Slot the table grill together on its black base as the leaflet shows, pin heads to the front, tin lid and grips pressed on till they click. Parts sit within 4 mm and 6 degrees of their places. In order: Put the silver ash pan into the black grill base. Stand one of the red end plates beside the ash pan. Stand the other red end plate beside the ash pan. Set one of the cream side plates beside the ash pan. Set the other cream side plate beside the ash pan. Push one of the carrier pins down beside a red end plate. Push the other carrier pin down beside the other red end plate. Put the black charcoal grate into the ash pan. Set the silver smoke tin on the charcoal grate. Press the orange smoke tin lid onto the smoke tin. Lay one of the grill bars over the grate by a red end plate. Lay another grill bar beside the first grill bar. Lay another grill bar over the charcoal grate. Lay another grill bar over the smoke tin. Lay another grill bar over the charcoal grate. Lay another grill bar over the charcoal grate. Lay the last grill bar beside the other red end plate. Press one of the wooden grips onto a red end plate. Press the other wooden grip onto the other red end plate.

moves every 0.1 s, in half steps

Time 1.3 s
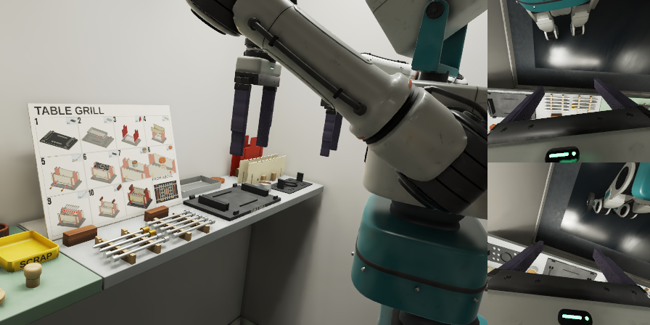C511 R569541531500600500462500407128e644485528 L508529440500600500462500407128e494470367

hold
hold
R496504498498502502500
R492510497495502505500e499516506
R485516494491504505500e496532515
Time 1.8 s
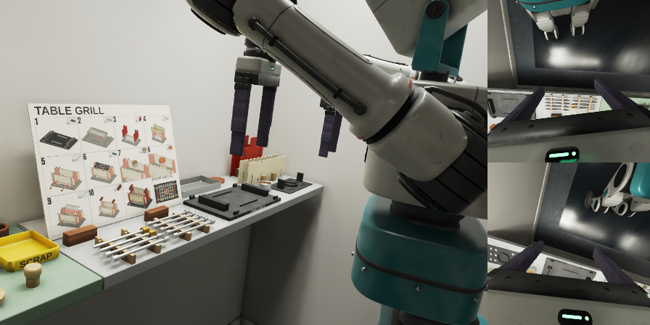C511 R568542530498600497461496408128e644486528 L508529440500600500462500407128e494470367

R477520491487504508500e490542519
R466526486483504510500e486550522
R457528479481504510500e479554525
R448530472479504510500e467562528
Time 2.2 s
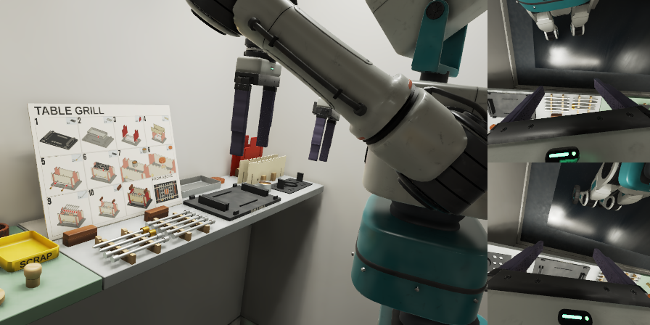C511 R560548527491598484459482411128e641496533 L508529440500600500462500407128e494470367

R438530465477502509500e455564531
R429528458479498508500e441558529
R424526448481494506500e431556528
R419520441482492504500e416546524 Le500500500
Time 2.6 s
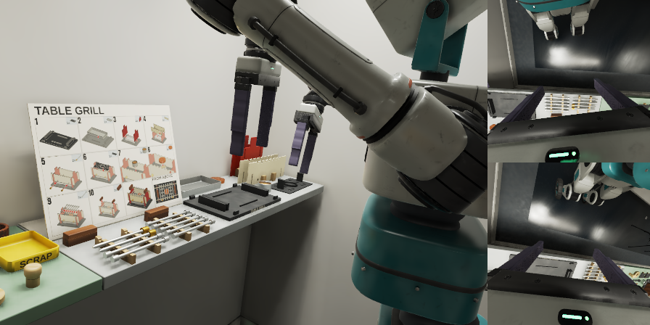C511 R545554516487594468462465414128e628510539 L508529440500600500462500407128e494470367

R416514435488490501500e406530521
R413506430494486501500e395514516
R419504427498484498500e392500508
R427500430504486496500e398486502
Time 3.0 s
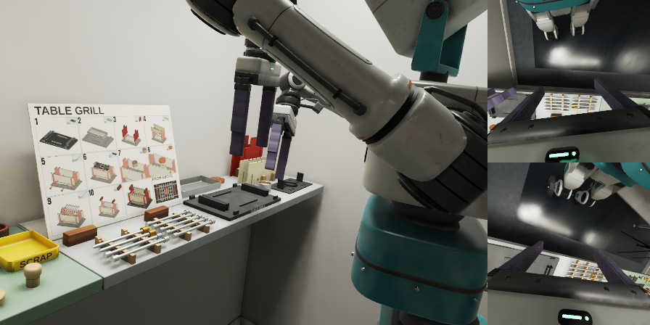C511 R527555501492593463471462412128e606514543 L508529440500600500462500407128e494470367

R436496435509486495500e397472494
R441494444516488496500e404458485 Le500500502
R448494454520490498500e415450480
R457492463522492497500e425446475
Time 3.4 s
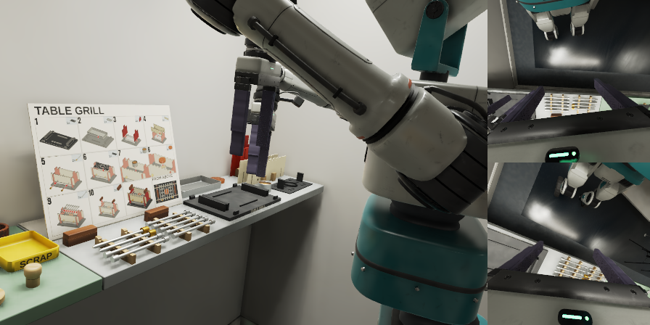C511 R515554490499597475478475406128e584506540 L508529440500600500462500407128e494470367

R463490472524494497500e436440471
R468490482524494499500e446446470
R475490491522496501500e458450471
R479492496520498500500e469456473
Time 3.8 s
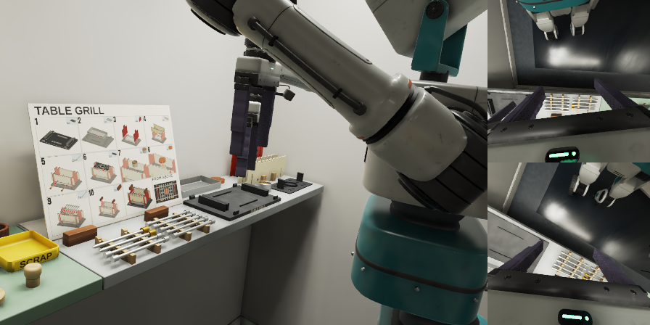C511 R508552486500600492481493402128e571494533 L508529440500600500462500407128e494470367

R484492500516500500500e477464478
R488494499512500501500e486476485
R494496501506500501500e495486493
hold
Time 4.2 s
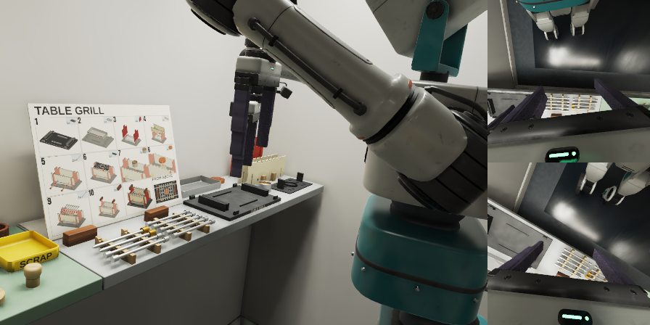C511 R506551486500600500481500402128e567488529 L508529440500600500462500407128e494470367

hold
hold
B500500499
B500500494
B500500487
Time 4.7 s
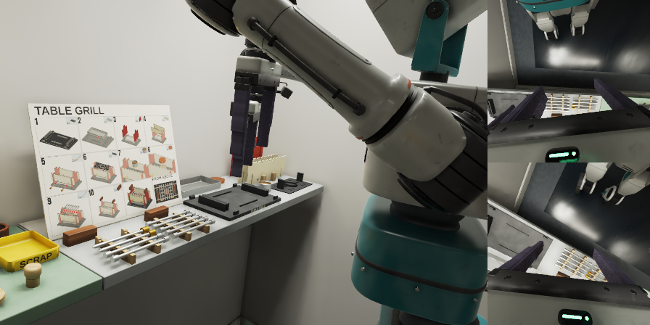C511 R507551487500600500480500402128e569488529 L508529441500600500462500408128e494470367

R500500500 B500500481
B500500474
R500500500 B500500468
B500500462
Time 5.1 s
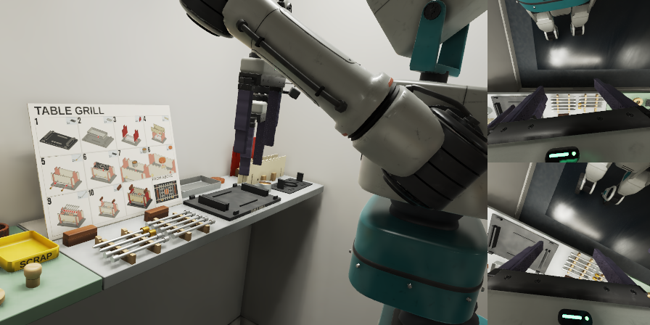C511 R513551493500600500473500404128e578488531 L511529447500600500455500411128e492470375

R502500502 L502500502 B500500456
B500500450
B500500445
B500500441
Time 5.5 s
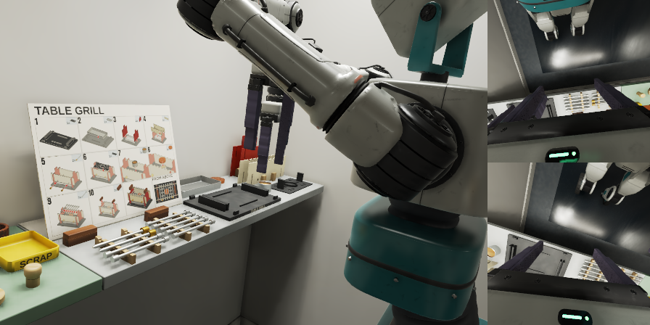C511 R527551505500600500459500409128e597488532 L519529459500600500442500419128e489470391

B500500436
B500500432
L500500502 B500500428
B500500425
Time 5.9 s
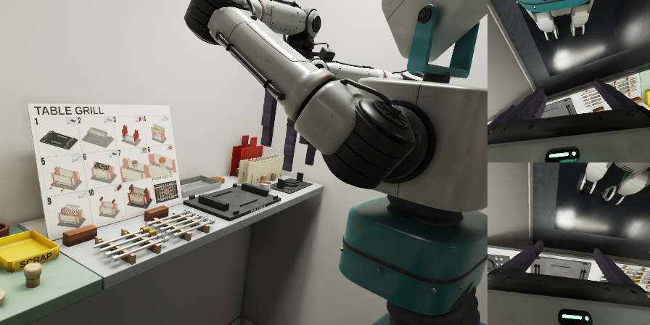C511 R549551516500600500441500419128e623488529 L531529473500600500427500432128e488470413

B500500422
R502500500 B500500419
B500500417
B500500417
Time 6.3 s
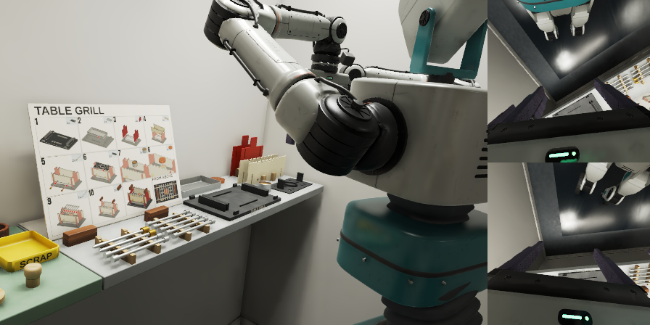C511 R578551524500600500423500436128e653488518 L550529487500600500412500452128e493470438

B500500416
B500500416
B500500416
B500500417
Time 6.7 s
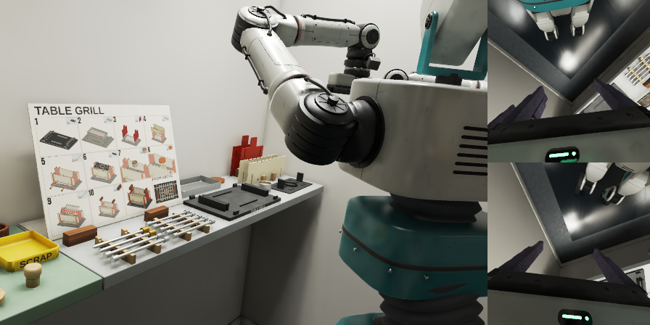C511 R609551524500600500409500458128e680488499 L572529495500600500403500476128e505470463

B500500418
B500500420
B500500422
B500500425
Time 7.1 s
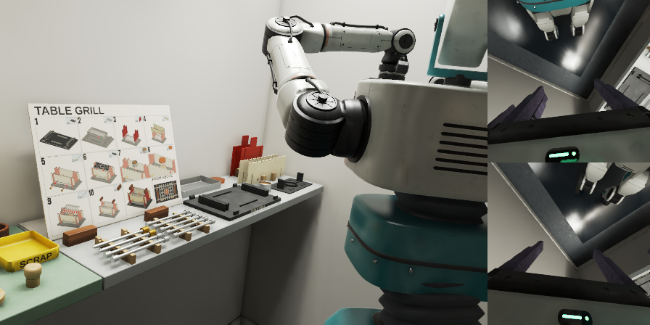C511 R638551517500600500402500481128e700488475 L595529498500600500400500500128e522470483

B500500429
B500500433
B500500437
B500500441
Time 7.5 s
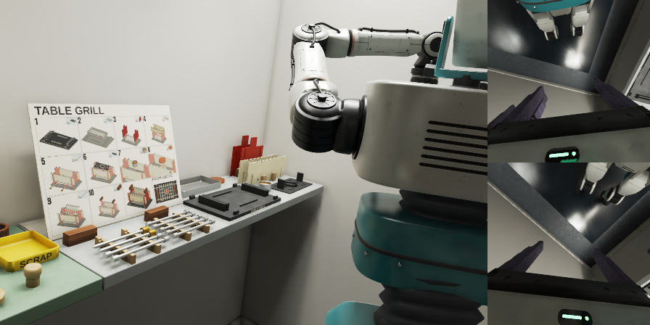C511 R660551505500600500400500502128e713488452 L615529496500600500402500521128e540470496

R500500502 B500500446
B500500452
R498500500 L498500500 B500500458
B500500463
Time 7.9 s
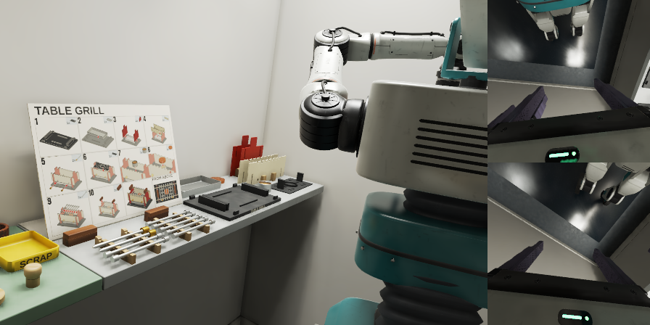C511 R674551494500600500401500517128e718488434 L628529491500600500407500535128e554470503

B500500469
B500500475
B500500482
R498500502 L498500500 B500500489
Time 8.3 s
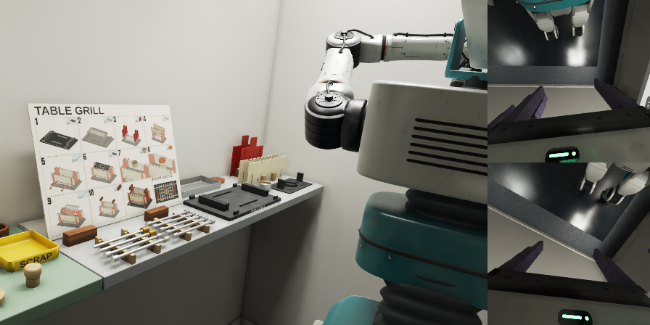C511 R681551488500600500403500525128e720488424 L635529488500600500410500543128e562470506

hold
B501500503
B504500511
B508500519
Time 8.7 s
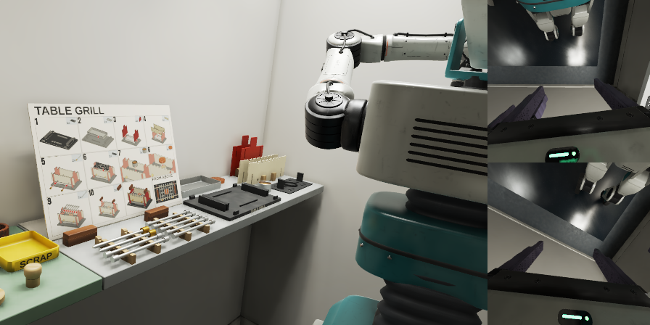C511 R680551489500600500403500524128e720488426 L634529489500600500409500542128e561470507

B512500527
B514501535
R498500502 L498500502 B517501543
B520501550
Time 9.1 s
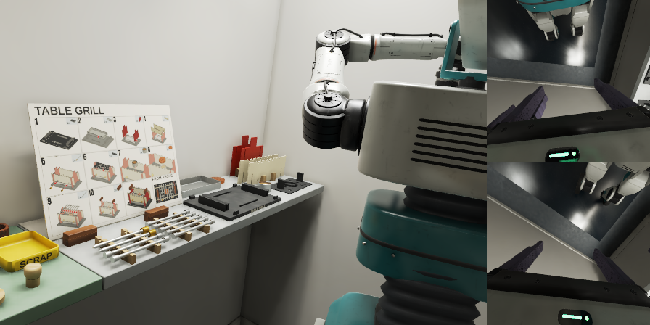C511 R673551503500600500401500514128e720488444 L627529499500600500405500533128e553470508

B523501556
B525501562
B527501567
L498500500 B528502572
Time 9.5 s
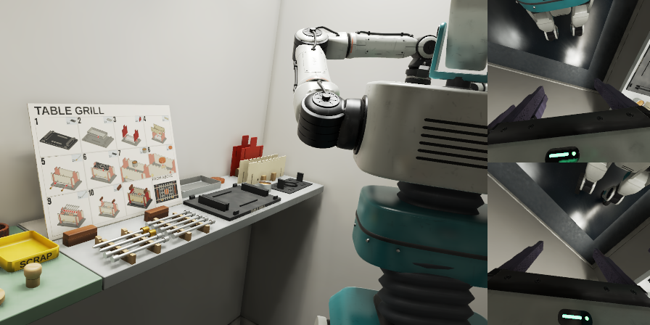C511 R658551526500600500400500495128e714488477 L613529513500600500401500515128e539470509

R498500502 B530503576
B531503578
B532502580
B533502582
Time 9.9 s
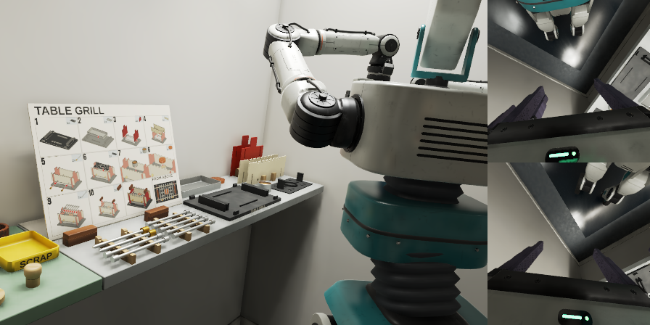C511 R631551551500600499404500472128e697488516 L591529528500600500400500491128e520470506

B533502582
B532503582
B532503580
B531502578
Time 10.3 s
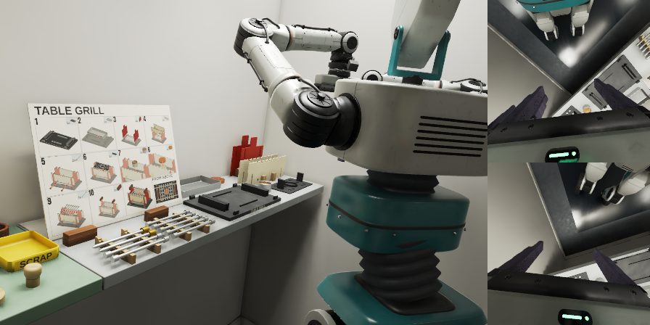C511 R598551569500600499414500449128e671488552 L565529537500600500406500466128e501470498

B530502575
B528502571
B527502567
B525501562
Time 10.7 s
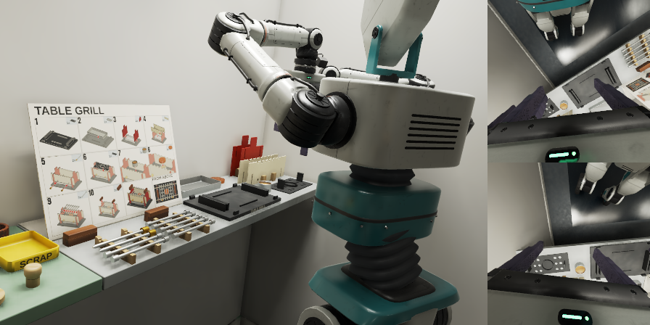C511 R566551578500600499427500431128e641488577 L541529539500600500415500447128e487470487

B522501556
R502500500 B519501549
B516501541
B514500534
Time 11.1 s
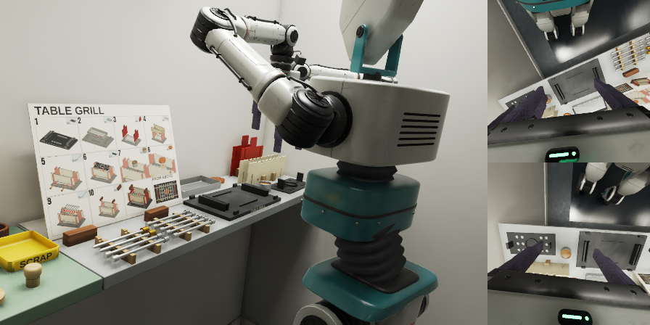C511 R544551580500600500439500421128e618488590 L525529537500600500425500434128e479470478

B511500527
R502500502 L502500502 B507500519
B504500510
R504498500
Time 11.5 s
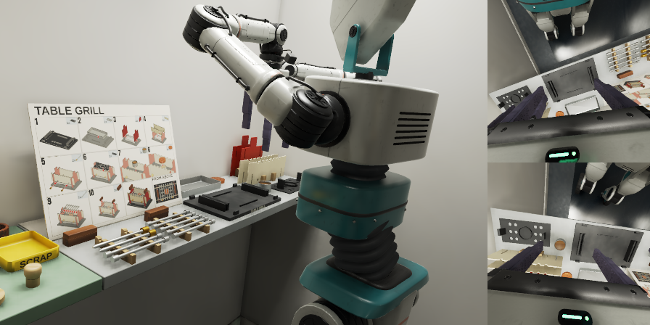C511 R534551580500600500444500417128e608488595 L518529536500600500429500430128e477470474

hold
hold
hold
L500500500
hold
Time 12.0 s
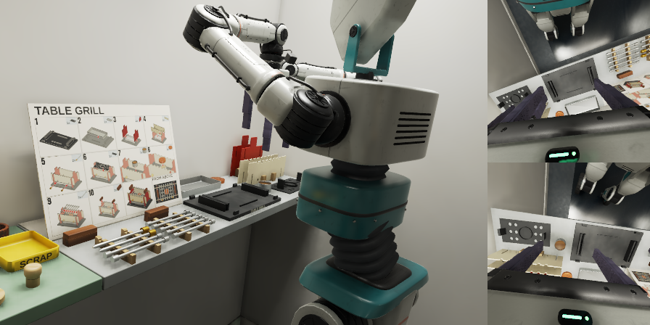C511 R535551580500600500443500418128e608488595 L518529536500600500429500430128e477470474

hold
R496500515 L491510505500508500500
R492498531500500502500 L481524512500516500500
R483498558503500506500 L470538520500524500500
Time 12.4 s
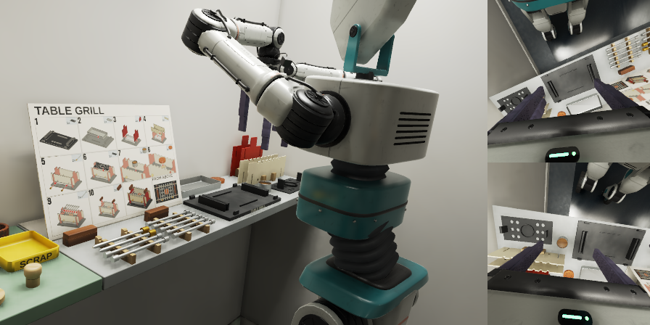C511 R534551585499600500444499417128e608488595 L516533538500600500423500436128e476472475

R475496581507500509500 L463546524500532500500
R471496594509500511500 L459548527500536500500
R469496596510500513460e496502500 L459548527500536500460
R467494598510500513460 L461548527502536500460
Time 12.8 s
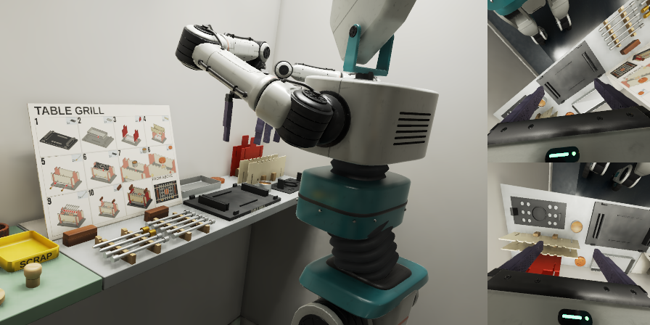C511 R527550605491599505444499417128e608490595 L507543544500600499409500459128e473481477

R467492600512500513460 L463546526502536502460
R469494600512500513500 L465546524500534502500
R469494600512500515460 L465546524500534500500e497526510
R469492598510500513460 L465544524500536500500
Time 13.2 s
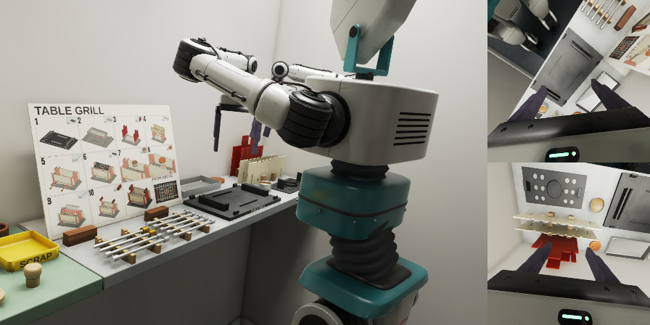C511 R520548627481597512444500417088e605492595 L499553549500600499401500485102e471488480

R470492590507500511470 L465542524502536502460
R477496565507500507500 L467544524502536500460
R487496542 L465546524500536500460
R492498521 L465546524500536502468
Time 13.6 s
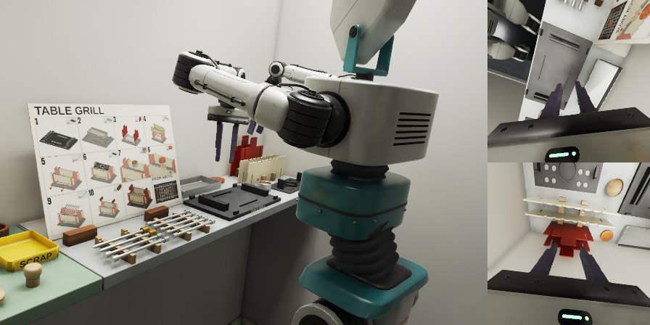C511 R516547639477596515444500417058e598494594 L491563555500600499401501512023e471495482

L465546524502536502500
R500500500 L463546526502534500500
L461548527500534500500
L461550527500536502500e512526519
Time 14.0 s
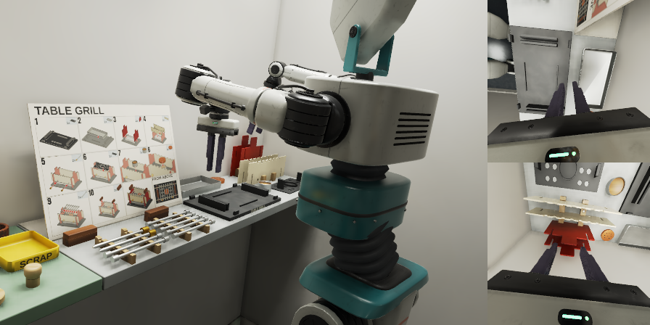C511 R516547640477596516444500417058e597494594 L483574560501600499407501538020e472502486

L461548527502536502500e512524519
L468538522502528502500
L480526514502518500500
L489514509500510500500
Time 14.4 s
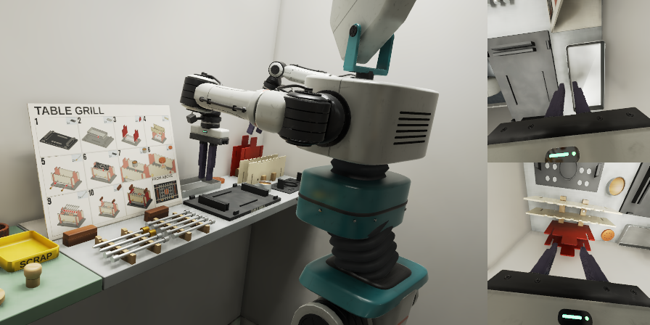C511 R516547640477596516444500417058e597494594 L477581564501600500416501554020e475507489

L495504505
hold
L500500500
hold
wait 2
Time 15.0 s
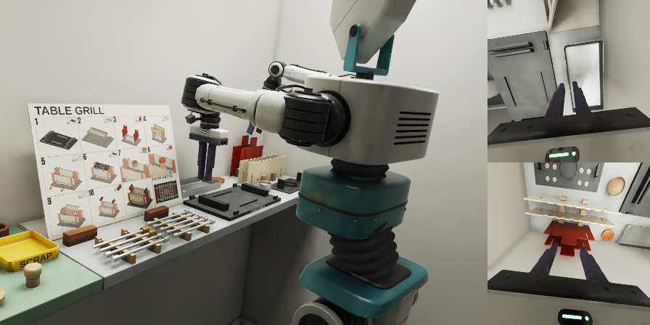C511 R516547640477596516444500417058e597494594 L477581565500600500417500555020e475507490

L502512502502502500500
L502526502
L502540500
L500546500
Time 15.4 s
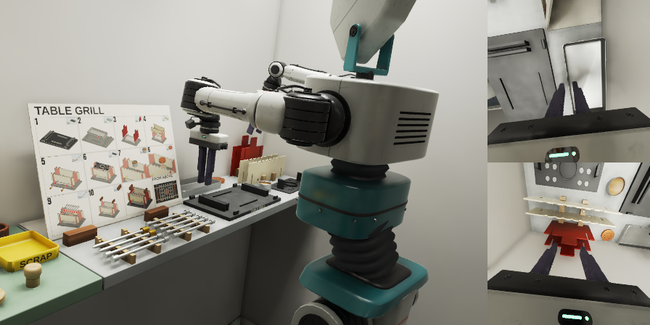C511 R516547640477596516444500417058e597494594 L477586565500600500417500556020e475510490

L500540502
L500526500
L500512500
hold
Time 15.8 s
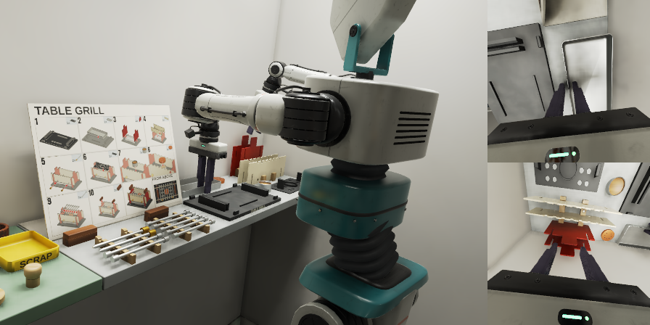C511 R516547640477596516444500417058e597494594 L477593565500600500417500556020e476514490

L500500500
L502500500500500500480
L500500500
hold
hold
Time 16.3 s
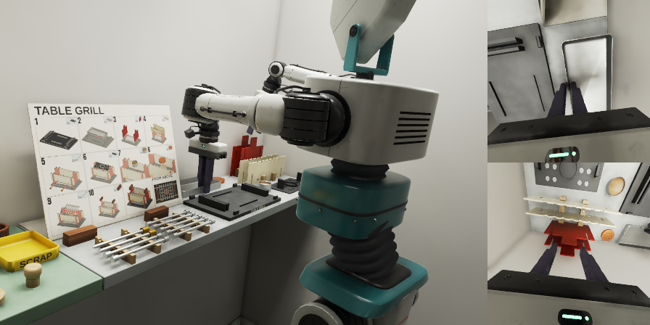C511 R516547640477596516444500417058e597494594 L477593565500600500417500556004e476514490

hold
hold
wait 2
L504490498
L511480493
